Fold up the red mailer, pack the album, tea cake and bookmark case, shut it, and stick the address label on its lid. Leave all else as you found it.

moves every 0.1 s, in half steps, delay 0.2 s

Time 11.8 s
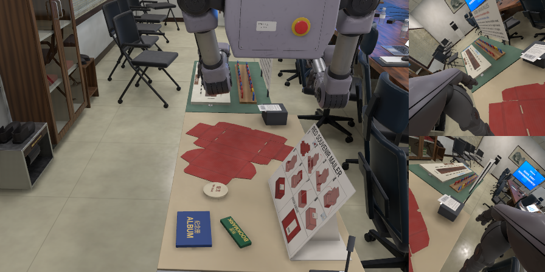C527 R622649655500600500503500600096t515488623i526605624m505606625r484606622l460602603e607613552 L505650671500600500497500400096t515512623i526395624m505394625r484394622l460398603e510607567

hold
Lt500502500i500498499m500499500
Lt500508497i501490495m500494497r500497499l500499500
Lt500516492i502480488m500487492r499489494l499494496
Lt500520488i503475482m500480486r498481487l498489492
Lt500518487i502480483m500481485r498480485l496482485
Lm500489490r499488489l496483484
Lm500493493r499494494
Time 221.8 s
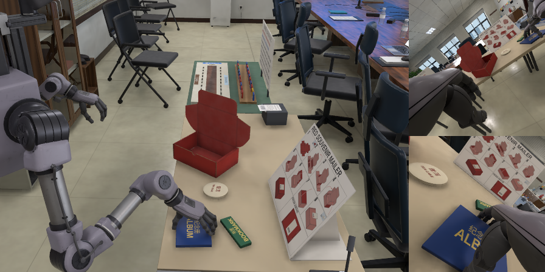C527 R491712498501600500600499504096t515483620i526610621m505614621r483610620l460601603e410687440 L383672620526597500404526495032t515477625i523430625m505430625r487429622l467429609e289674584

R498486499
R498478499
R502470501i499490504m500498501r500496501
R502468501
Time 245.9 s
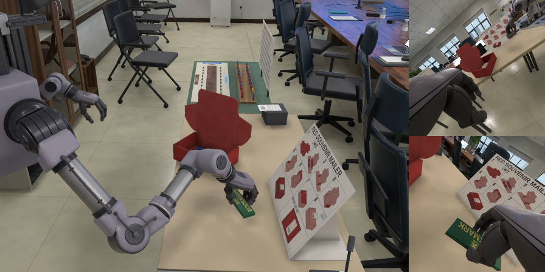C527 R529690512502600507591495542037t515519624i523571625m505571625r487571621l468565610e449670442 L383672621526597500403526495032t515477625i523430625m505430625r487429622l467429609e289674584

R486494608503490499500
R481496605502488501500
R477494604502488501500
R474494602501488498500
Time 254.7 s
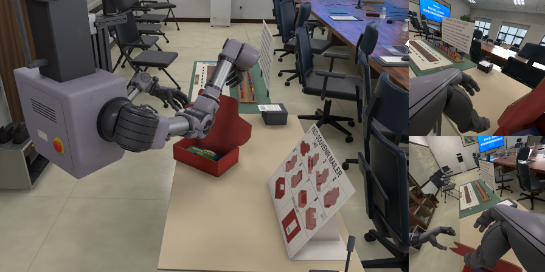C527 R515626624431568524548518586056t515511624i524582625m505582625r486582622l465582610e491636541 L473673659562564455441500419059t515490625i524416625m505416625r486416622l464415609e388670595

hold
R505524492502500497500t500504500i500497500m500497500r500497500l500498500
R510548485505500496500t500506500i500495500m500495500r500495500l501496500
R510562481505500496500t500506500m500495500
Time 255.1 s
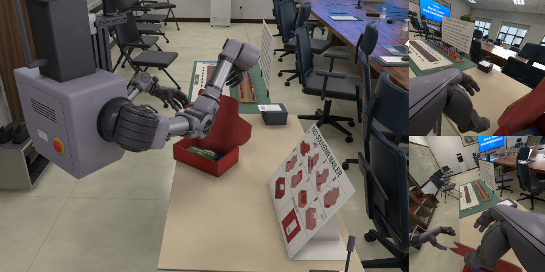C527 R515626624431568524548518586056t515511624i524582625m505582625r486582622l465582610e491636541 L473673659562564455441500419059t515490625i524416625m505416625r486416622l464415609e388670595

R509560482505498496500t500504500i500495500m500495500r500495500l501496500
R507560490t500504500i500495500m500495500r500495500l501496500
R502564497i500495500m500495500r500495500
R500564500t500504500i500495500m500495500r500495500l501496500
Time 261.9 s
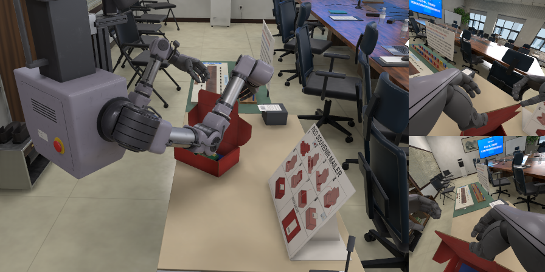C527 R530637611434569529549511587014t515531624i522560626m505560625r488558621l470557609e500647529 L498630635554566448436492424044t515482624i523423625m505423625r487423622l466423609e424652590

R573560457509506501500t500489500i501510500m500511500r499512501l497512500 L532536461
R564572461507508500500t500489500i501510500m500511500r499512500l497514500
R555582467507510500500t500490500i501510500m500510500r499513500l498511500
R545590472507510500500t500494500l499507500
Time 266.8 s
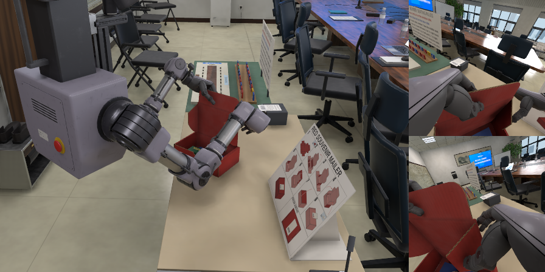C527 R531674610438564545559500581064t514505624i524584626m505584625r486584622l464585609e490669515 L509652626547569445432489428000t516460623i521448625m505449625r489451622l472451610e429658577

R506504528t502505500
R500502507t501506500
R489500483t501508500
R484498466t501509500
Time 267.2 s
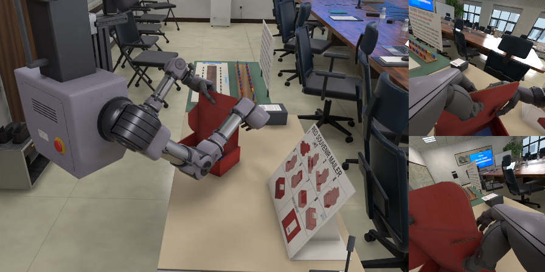C527 R532674619438564545559500581067t515503624i524584626m505584625r486584622l464585609e491664521 L509652626547569445432489428000t516460623i521448625m505449625r489450622l472451610e428658577

R491498451t501507500
R507496442t501505500
R522492440
R533486443t500502501 L496518495
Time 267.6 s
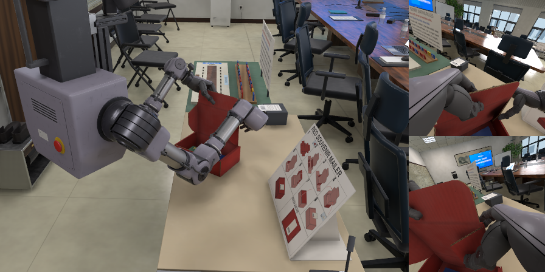C527 R530674613438564545559500581060t516510624i524584626m505584625r486584622l464585609e489668517 L509652626547569445432489428000t516460623i521448625m505449625r489451622l472451610e429658577

R545478446t500500501 L496510495
R558470447t499497500 L499502497497500505500
R565466449 L509502508488500511500
R561468454 L516502520480500516500
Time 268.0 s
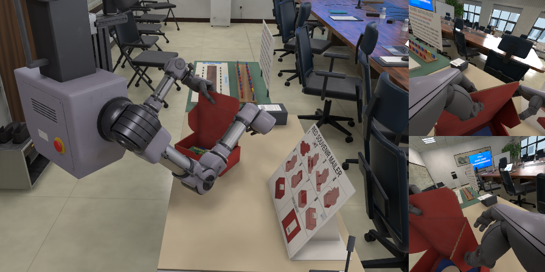C527 R537671602439564545559500581057t516512625i524584626m505584625r486584622l464585609e495670509 L509652626547569445432489428000t516460623i521448625m505449625r489450622l472451610e429658577

R540478471 L514502519487502506500
R517492489 L506502509504500491500
L497502501516500479500
L494500498520500473500
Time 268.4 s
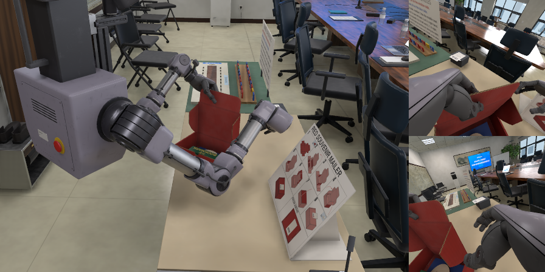C527 R548664593438564545559500581060t515510624i524584626m505584625r486584622l464585609e506666502 L511652629542567439432478430000t515460623i521448625m505449625r489450622l472451610e430652583

L496502499521502471500
L497502498523500472500
L497502498524500470500
L497502498524502470500
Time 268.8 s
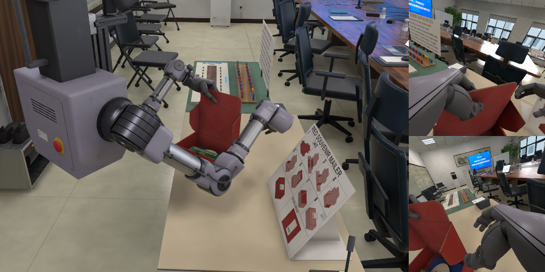C527 R549665593438564545559500581060t515510624i524584626m505584625r486584622l464585609e507666502 L511652629553566447430500429000t516460623i521448625m505450625r489452621l472451610e426660578

L497504501526502472500t505464479i498522488r500501500
L501508503526502474500
L501510503526502474500i498524488m500509495r500502499
L502510501526502474500
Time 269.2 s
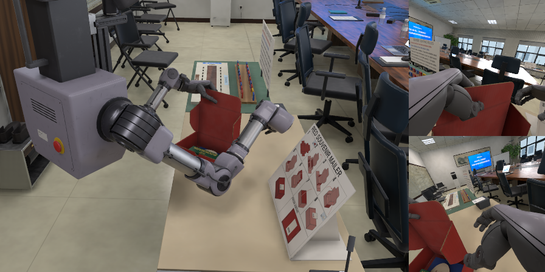C527 R548665593438564545559500581060t515510624i524584626m505584625r486584622l464585609e506666502 L511652629566562458432526431000t517459623i521446626m505451625r489454620l472451610e422667573

L502512501528502475500t502466481i498526487r500502499
L502516504528502475500
L502518501528500475500
L501522498529498478500
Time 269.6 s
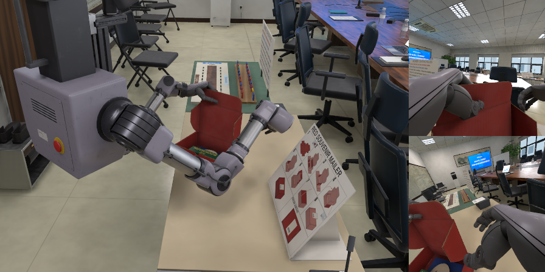C527 R548665593438564545559500581060t515510624i524584626m505584625r486584622l464585609e506666502 L512653630576557469438551440000t518458623i521445626m505451625r489456619l472451610e417672570

L499524497530496479500
L501528496531496478500t501467481i498527486
L501530496530498476500
L501530496529498478500
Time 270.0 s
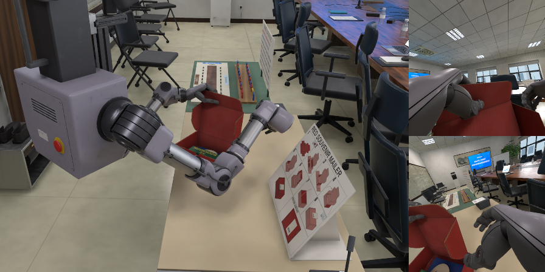C527 R549665593438564545559500581060t515510624i524584626m505584625r486584622l464585609e506666502 L512654631584550482447571453000t518457623i521444626m505450625r489456620l472451610e413675568

L502532497530496479500t503467480i498525488m500511494
L502534497530496479500
L504536501528496480500
L506538502528496480500
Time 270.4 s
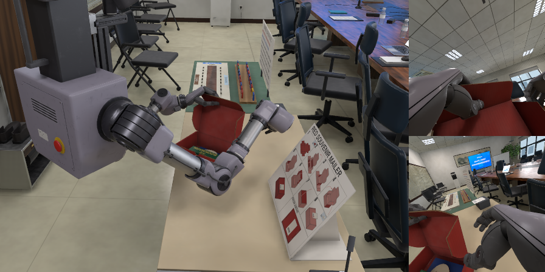C527 R549665593438564545559500581060t515510624i524584626m505584625r486584622l464585609e506666502 L513656632592539494461587470000t518456622i521443626m505449625r489454620l472451610e408678568

L508540503529496481500
L506540502526494481500
L503532499515496488500
hold
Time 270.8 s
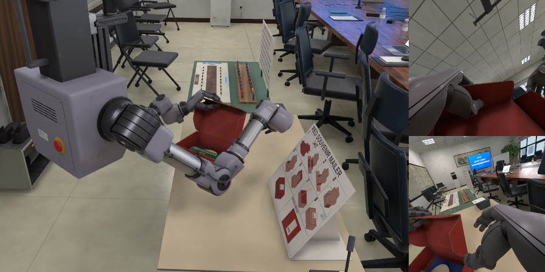C527 R549664593438564545559500581060t515510624i524584626m505584625r486584622l464585609e506666502 L514658634597524504476597490000t518455622i521443627m505447626r489452621l472451610e405677574

hold
hold
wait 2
R497502493
R496502492
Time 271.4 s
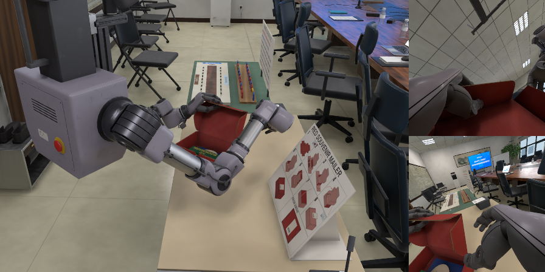C527 R549664593438564545559500581060t515510624i524584626m505584625r486584622l464585609e506666502 L515660634598517508483598497000t518455622i521443627m505447626r489451622l472451610e404676577

R496504492
hold
hold
R498502496
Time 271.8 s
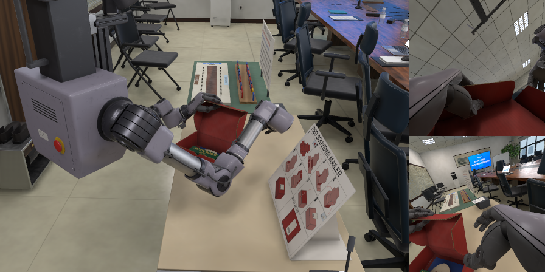C527 R548665593438564545559500581060t515510624i524584626m505584625r486584622l464585609e506666501 L515660634598517508483598497000t518455622i521443627m505447626r489451622l472451610e404676577

L500522493501500503500
L502528497511500495500
L503534499519498489500
L503530499515496491500
L498522492503498499500
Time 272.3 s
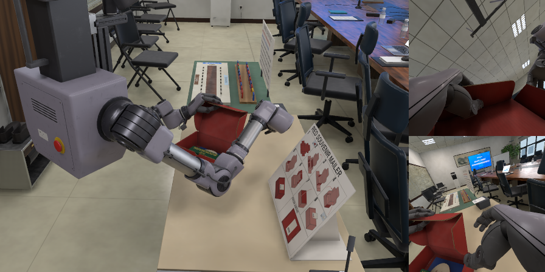C527 R548665593438564545559500581060t515510624i524584626m505584625r486584622l464585609e506666501 L515661635599513509486599502000t518455622i521443627m505447626r489451622l472451610e404675578

L486508474488504511500
L475492457475506520500
L466486446471506522500
L461488443472506520500
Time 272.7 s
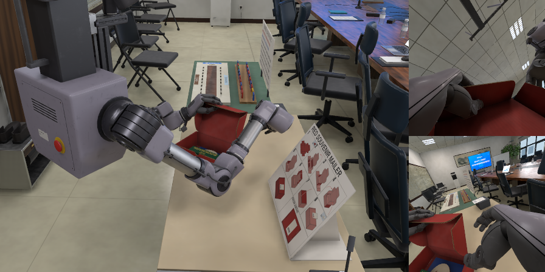C527 R548665593438564545559500581060t515510624i524584626m505584625r486584622l464585609e506666501 L514660633599514509486599503000t517455622i521443627m505447626r489450622l472451610e404675579

L458494439477504516500
L453502436483504511500
L451516432494504506500
L451528432504504498500
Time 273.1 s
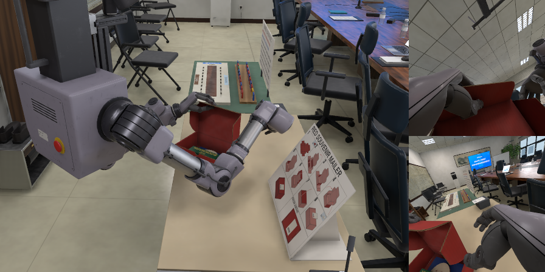C527 R548665592438564545559500581060t515510624i524584626m505584625r486584622l464585609e506666501 L506656622596526503474596487000t518456622i521443627m505447626r489451622l472451610e401683563

L453538433513504492500
L456542440517502489500
L472530462510502492500
L488516485
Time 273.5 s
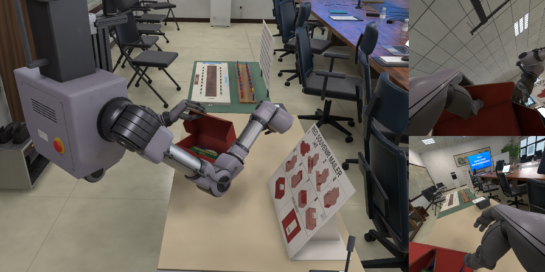C527 R548665592438564545559500581060t515510624i524584626m505584625r486584622l464585609e506666501 L496660608597523502477597492000t518456622i521443626m505447626r489451622l472451610e393688549

L498504499500502500500
hold
hold
hold
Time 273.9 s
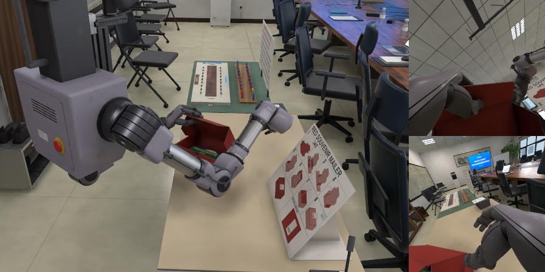C527 R548665592438564545559500581060t515510624i524584626m505584625r486584622l464585609e506666501 L494662605598520503480598495000t518456622i521444626m505448626r489452621l472451610e388689546

hold
R499500502
R499500504
hold
hold
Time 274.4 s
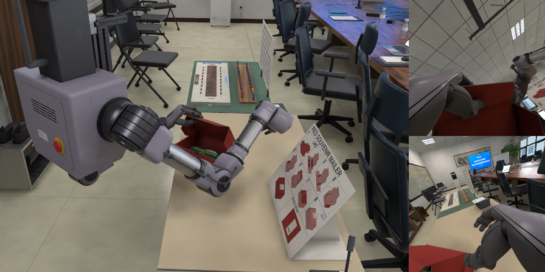C527 R548665592438564545559500581060t515510624i524584626m505584625r486584622l464585609e506666501 L494662605598520503480598495000t518456622i521444626m505448626r489452621l472451610e388689546

Lt503467479i498524488r500503498
hold
Rt500504500i500497500m500497500r500497500l501497500 Lt501480491i499514495m500507497r500502499
Ri500499500m500499500r500496500l501496500 Lt500498500i500501500m500501500r500501500
Rt501517498i499492499m500496499 Lt500501500i500499500m500499500r500499500l500499500
Rt500501500i500498500m500498500
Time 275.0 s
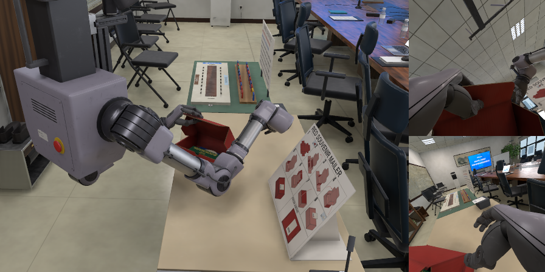C527 R548665593438564545559500581057t515511624i524583626m505583625r486583622l464583610e506666502 L493662605598520503480598495000t518457623i521443626m505448626r489452621l472451610e388689546

Ri500499500 Lt500500499i500499500m500499499r500499500l500498500
hold
Lt500503499i500496499m500496499r500496500l499495500
Lt498510501i501493499m500490500r499492500l498492500
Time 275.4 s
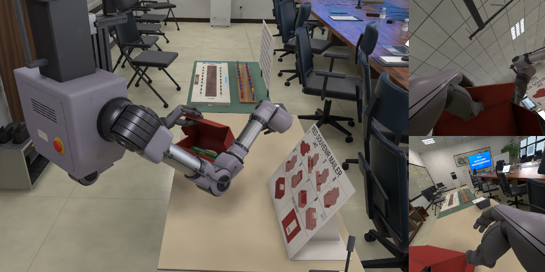C527 R548665593438564545559500581051t515515624i523580625m505581625r486581622l465581609e506666502 L493663605598520503480598495001t518459623i521442627m505445626r489449622l471450610e388689546

Lt498514501i501492499m500487499r499486499l497485500
Lt498514501i501491499m500488499r498482499l497484500
Lt499513501i501490499m500490500r499485499
Li501490499m500493500r499490500l498491500
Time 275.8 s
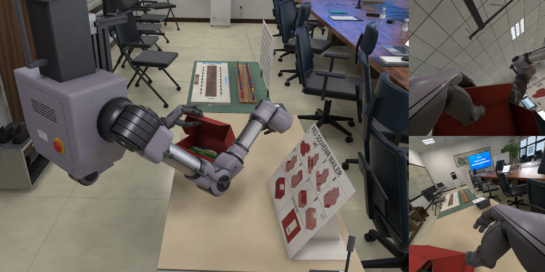C527 R548665593438564545559500581052t515514624i523580625m505581625r486581622l465581609e506666502 L493663605598520502480598495021t516470624i522433626m505434625r488438621l469438610e388689546

Lt499505500i501492499r500496501l499494500
Lm500499500
L488496500i500499500
L469488499i500503501l500499500
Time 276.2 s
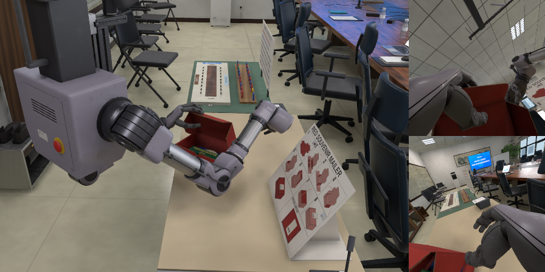C527 R548665593438564545559500581052t515514624i523580625m505581625r486581622l465581609e506666502 L493663605598520502480598495042t515480624i523421624m505426625r487425621l466426610e388689546

L451482499i500505501
R498500499 L443478499
L445476500i500504500
L446476498
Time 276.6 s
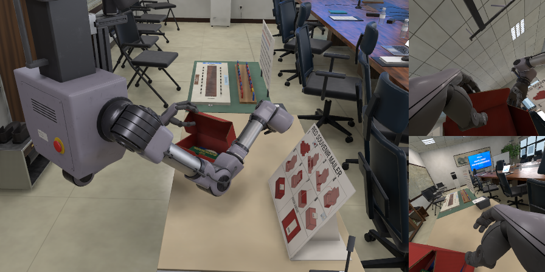C527 R548665593438564545559500581052t515514624i523580625m505581625r486581622l465581609e506666502 L486660605598521502479598495041t515481624i523423625m505426625r487425622l466425610e383690546

L454472515503500502500i500501500
L471466548509498508500
L490462582515496514500
L503468598520494520500
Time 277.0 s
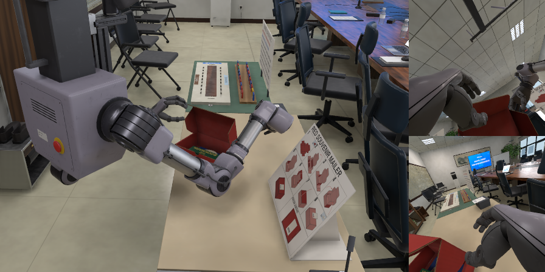C527 R548665592438564545559500581052t515514624i523580625m505581625r486581622l465581609e506666502 L476655607597522503478597497040t515481624i523426625m505426625r487425622l466425610e370691550

L512480599522494524500
L516492592522496524500
L522500586523496527500
L526504581525498528500
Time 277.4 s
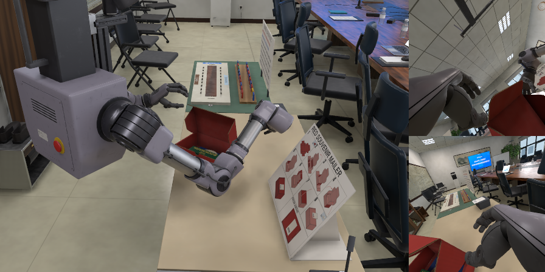C527 R548665593438564545559500581052t515514624i523580625m505581625r486581622l465581609e506666502 L477650627593535510464593509040t515481624i523426625m505426625r487425622l466425610e370686570

L529510572523500527500
L532516561523504527500
L533520552523506527500
L534524544521506526500
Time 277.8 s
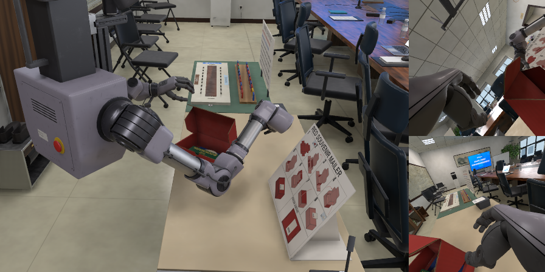C527 R548665593438564545559500581052t515514624i523580625m505581625r486581622l465581609e506666502 L482652643585550517447581524040t515481624i523426625m505426625r487425622l466425610e379679585

L535528535520508528500
L536532529522510529500
L536534521520512528500
L537538512520512528500
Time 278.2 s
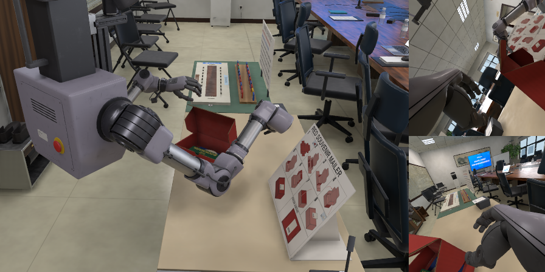C527 R548665593438564545559500581052t515514624i523580625m505581625r486581622l465581609e506666502 L489658652575563521435565539040t515481624i523426625m505426625r487425622l466425610e392672592

L537542505520514528500
L537544498519516526500
R490484508498496506500 L538546494520518525500
R469454525495490516500 L537548488518518524500
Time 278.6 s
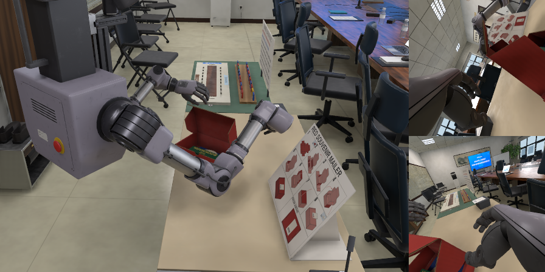C527 R548665593438564545559500581052t515514624i523580625m505581625r486581622l465581609e506666502 L496666654564573524429545554040t515481624i523426625m505426625r487425622l466425610e404664595

R450430539492484523500 L537552484517518525500
R437430545490480527500 L536554481517520525500
R431438543489478528500 L535558475517520525500
R428450541487476527500 L535562468515520524500
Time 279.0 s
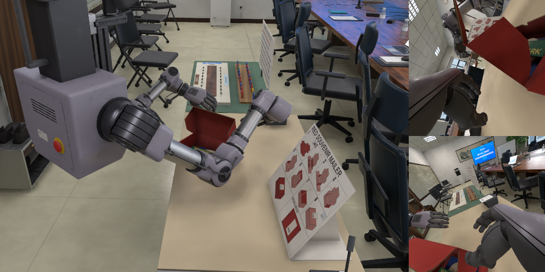C527 R540655598427558537552510585052t515513624i523580625m505581625r486581622l465581609e507662508 L503677652554580526431525568040t515481624i523426625m505426625r487425622l466425610e415657594

R425460537485474526500 L540570461513520523500
R423470533485474523500 L544572459513518520500
R422484528484472521500 L535562465511514517500
R420502524483470518500 L516534479
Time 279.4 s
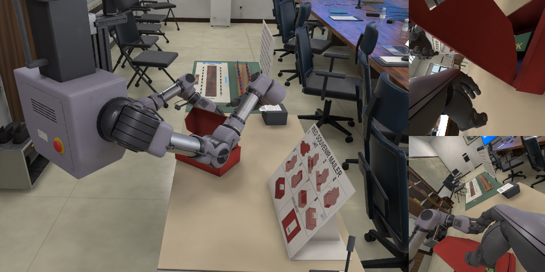C527 R524644605413545518533527590052t515513624i523580625m505581625r486581622l465581609e505652521 L511691645544585527440506580040t515481624i523426625m505426625r487425622l466425610e426648592

R436510518486476515500
R463506509 L498502499500500500500
L500500500
R503500499500500500500
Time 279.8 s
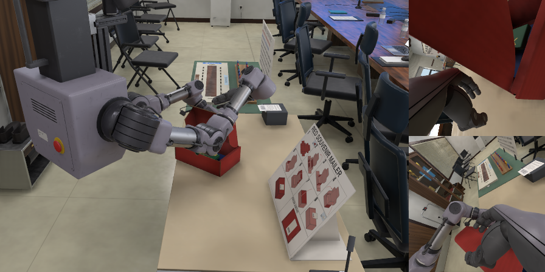C527 R509644609406534497512540591052t515513624i523580625m505581625r486581622l465581609e501646530 L514698642541587528444500583040t515481624i523426625m505426625r487425622l466425610e431642591

hold
R500500500
hold
R500504500
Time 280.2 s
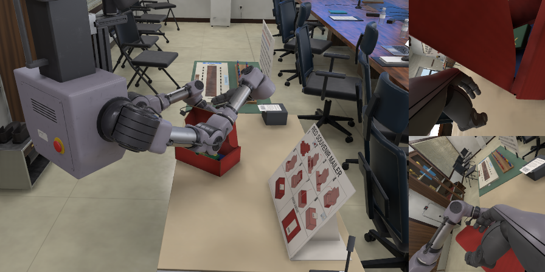C527 R509644609406534497512540591052t515513624i523580625m505581625r486581622l465581609e500645530 L514698641541587528444500583040t515481624i523426625m505426625r487425622l466425610e431642591

R503524507494500506500 L503500502
R503548514486498510500 L505500503500498500500
R503554514486498510500
R502548508
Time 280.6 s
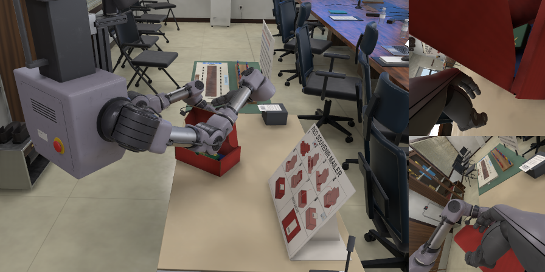C527 R510647610405532496510543590052t515513624i523580625m505581625r486581622l465581609e500645530 L515698642541587528444500583040t515481624i523426625m505426625r487425622l466425610e431641591

R496536495506502494500
R488524485516502487500
R484516477524500482500
R482512476526500481500
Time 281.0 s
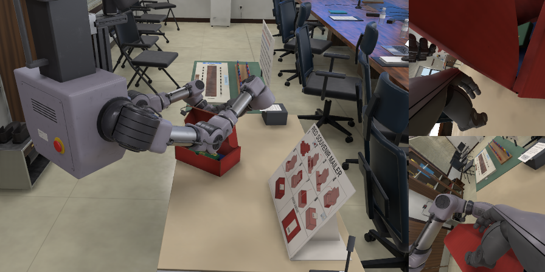C527 R510656611405531495510544589052t515513624i523580625m505581625r486581622l465581609e500645531 L515698642541587528443500582040t515481624i523426625m505426625r487425622l466425610e431641591

R484510477525500483500
R484512477525500483500
R484514477525498483500t499500500 L504500491
R485516478525498483500 L506500480
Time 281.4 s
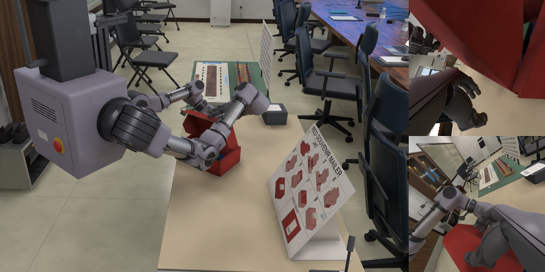C527 R506659606410544502515525596052t516513624i523580625m505581625r486581622l465581609e495657525 L515698642541587528443500582040t515481624i523426625m505426625r487425622l466425610e431641591

R485518478525500483500 L509502472
R487522480525500483500 L508500474
R486524481526500481500 L506500476
R488524482526500481500t498500501 L506500480
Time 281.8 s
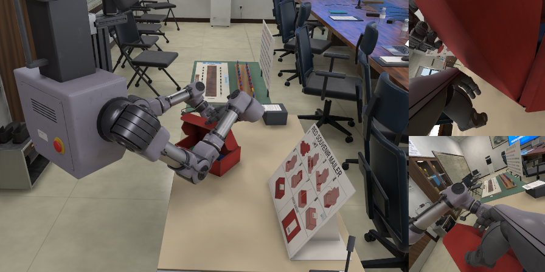C527 R503662602417554511517505598052t516514624i523580625m505581625r486581622l465581609e489666519 L516698638541587528443500582040t515481624i523426625m505426625r487425622l466425610e431644588

R488524482525500483500 L504500483
R488524482525500483500 L504500486
R489528483525500483500 L504500491
R490534486526498481500t497500499 L503500495
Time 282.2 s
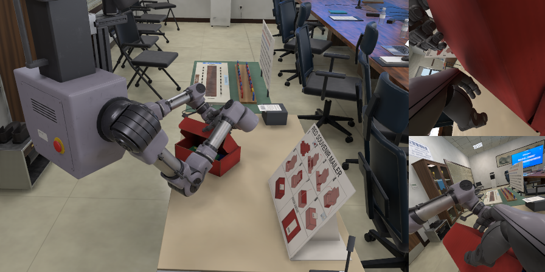C527 R501667599424562522516485598052t516513625i523580625m505581625r486581622l465581609e483674512 L517698634541587528443500582040t515481624i523426625m505426625r487425622l466425610e432648584

R492542490526498481500
R496544492526500481500 L500500500
R499546497523500484500
R503546502519500486500
